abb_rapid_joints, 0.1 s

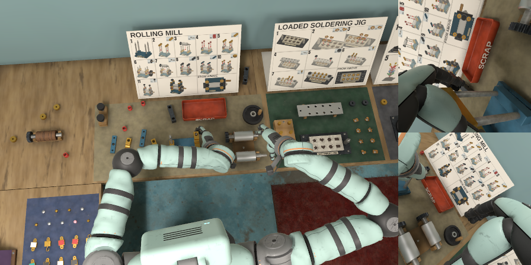R joints 46 98 -16 134 111 -80 61, 410 -267 271, 0 0 -100, 94 34 0, 81, tips 13 -10 103, 18 89 104, 3 90 105. L joints 95 11 -82 87 95 -132 128, 476 -59 114, 4 45 -89, -100 9 0, 81, tips 12 10 103, 17 -87 105, 4 -90 105. Torso joints 227. Base. Camera 99 -22 1364, 32 -3 -95, -8 -100 1
T_ROB_R: MoveAbsJ [46.2,97.9,-16.4,134.0,111.1,-79.6,61.3], vmax, fine, tool0;
T_ROB_R: g_MoveTo 80.6;
T_ROB_R: Set_thumb [12.7,-10.5,103.3];
T_ROB_R: Set_index [17.8,89.1,104.2];
T_ROB_R: Set_middle [3.4,89.7,105.2];
T_ROB_L: MoveAbsJ [94.7,10.8,-81.9,87.1,94.9,-132.3,127.6], vmax, fine, tool0;
T_ROB_L: g_MoveTo 80.6;
T_ROB_L: Set_thumb [12.5,9.9,103.4];
T_ROB_L: Set_index [17.4,-87.4,104.8];
T_ROB_L: Set_middle [3.5,-89.6,105.0];
Set_torso [227.0];
Set_base [0.0,0.0,0.0];

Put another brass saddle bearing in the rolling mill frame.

T_ROB_R: Set_thumb [12.6,-10.3,103.3];
T_ROB_R: Set_index [17.8,89.0,104.3];
T_ROB_R: Set_middle [3.4,89.6,105.3];
T_ROB_L: MoveAbsJ [96.7,11.5,-81.4,87.8,98.3,-133.7,128.9], vmax, fine, tool0;
T_ROB_L: Set_thumb [12.7,10.7,103.2];
T_ROB_L: Set_index [17.4,-89.1,104.6];
T_ROB_L: Set_middle [3.2,-89.8,105.0];
Set_base [-0.1,0.0,0.0];
